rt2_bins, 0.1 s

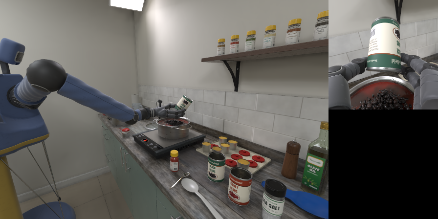R 584 -1047 250, 72 -70 4, -67 -70 -26, 63, tips 0 -42 176, 15 45 178, -15 41 178. Base. Camera -324 -1437 468, 85 48 -22, 49 -87 -3

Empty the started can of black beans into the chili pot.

0 128 127 128 138 125 128 174 128 128 128 128 128 128 128 128 128 128 128 128
